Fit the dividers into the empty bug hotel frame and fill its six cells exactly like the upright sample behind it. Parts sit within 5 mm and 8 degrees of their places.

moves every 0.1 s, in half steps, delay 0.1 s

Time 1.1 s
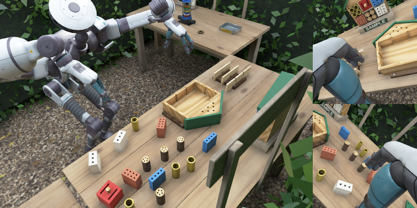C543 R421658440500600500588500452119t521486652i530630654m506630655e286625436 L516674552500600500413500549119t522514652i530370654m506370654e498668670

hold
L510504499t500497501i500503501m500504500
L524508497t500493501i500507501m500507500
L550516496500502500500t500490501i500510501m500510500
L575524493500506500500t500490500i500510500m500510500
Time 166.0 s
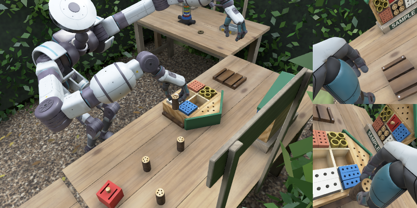C543 R510691474500600499600500495026t521533653i531579654m505580654e387665425 L601674580500600500432500573050t521477653i530406655m506406654e495643666

R527502606500526500500e575478543
R527502601500522500500e573476546
R525506591500518500500e566482545
R517508569500510500500
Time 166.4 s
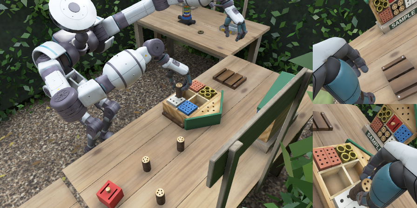C543 R516691495499600499597501476026t521533653i531579654m505580654e402660434 L601674580500600500432500573050t521477653i530406655m506406654e495643666

R510508544500504500500
R505504521
hold
hold
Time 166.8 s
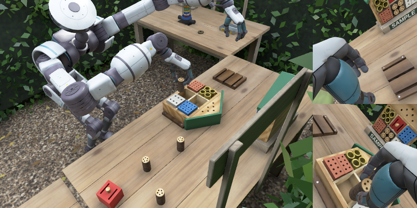C543 R518693504499600499596501473026t521533653i531579654m505580654e406660437 L601674580500600500432500573050t521477653i530406655m506406654e495643666

hold
R506504501502500501500
R510510503502502501500
R508512502
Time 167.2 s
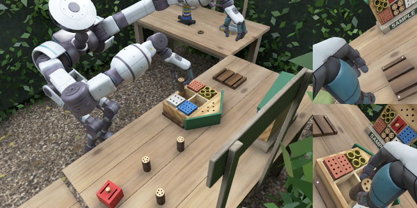C543 R519693504499600500596501473026t521533653i531579654m505580654e407661437 L601674580500600500432500573050t521477653i530406655m506406654e495643666

R502512501
R500516500
R498522499
R500528500
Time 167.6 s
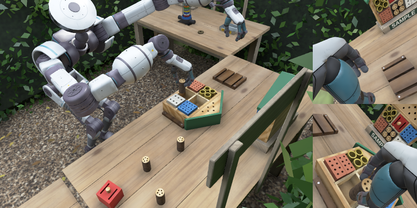C543 R520696504499600500596501472026t521533653i531579654m505580654e408662437 L601674580500600500432500573050t521477653i530406655m506406654e495643666

R500532500e497512496
R500536500e497512496
R497538501e493518492
R495544502e493524492
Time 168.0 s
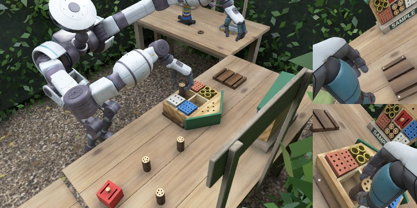C543 R520704504499600500596501472026t521533653i531579654m505580654e407666436 L601674580500600500432500573050t521477653i530406655m506406654e495644666

R496544500e496520495
R498532499
R497520501
R500510500
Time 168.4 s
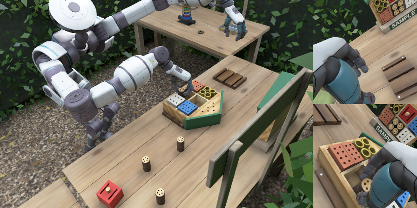C543 R519711504499600500596501472026t521533653i531579654m505580654e406669436 L601674580500600500432500573050t521477653i530406655m506406654e495643666

hold
Ri498486496m501492497
hold
Rt503517496i499489497m501494498
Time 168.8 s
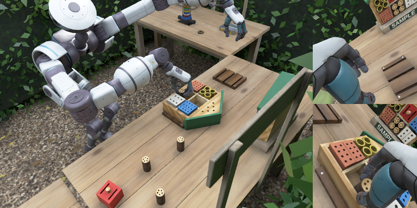C543 R519713504499600500596501472026t521533653i530579654m505580654e406670436 L601674580500600500432500573050t521477653i530406655m506406654e495643666

R500498500t501506499i501496499m500498499
Rt499500500i501500500m500501500
R500498500t499500500
Rt500499500i500501500m500501500
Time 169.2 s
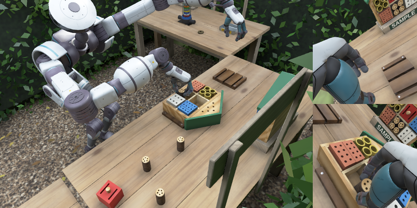C543 R519712504499600500596501472028t521532653i531580655m505581654e406670436 L601674580500600500432500573050t521477653i530406655m506406654e495643666

R500498500m500501500
R500496500t500498500i500503500m500503500
R500482500t500494500i500508500m500508500
R499468497t500499500i499503500m500502500
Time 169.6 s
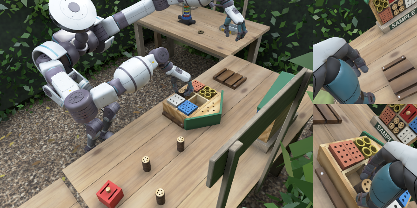C543 R519712504499600500596501472034t521530653i531583655m505584654e406669436 L601674580500600500432500573050t521477653i530406655m506406654e495643666

R492460485t500498500i499504500m500503500
R484462466t500496500i499505500m500504500
R474476436500502500500t500496500e450492466
R464490412500504500500t500498500m501503500e433498456
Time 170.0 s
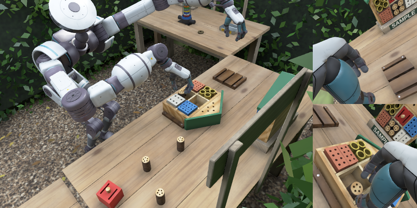C543 R517704499499600500596501472044t521525653i530590655m505590654e401667432 L601674580500600500432500573050t521477653i530406655m506406654e495643666

R456500396502506501500e423504453
R455500394502508501500e423504458
R454502395500508500500e422510460
R456500396498508499500e422508464
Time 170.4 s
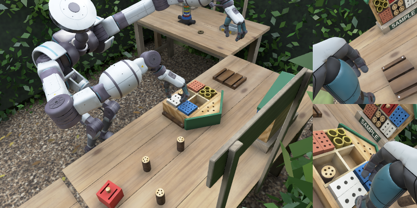C543 R509703480499600501595501468047t521524653i530591655m506591655e388667425 L601674580500600500432500573050t521477653i530406655m506406654e495643666

R456502396500506500500e421506469
R457498395500506500500
R454502395499508502500
R455502394499508502500e429508480
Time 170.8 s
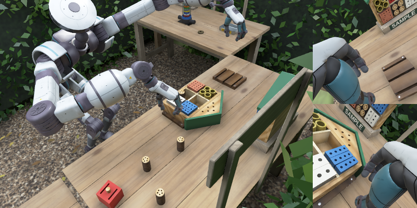C543 R499703458500600501593500464047t521524653i530592655m506591655e371669418 L601674580500600500432500573050t521477653i530406655m506406654e495643666

R457502395500508500500e432502483
R456502396500508500500e431504485
R454502395500508500500e438504489
R455502394498508499500
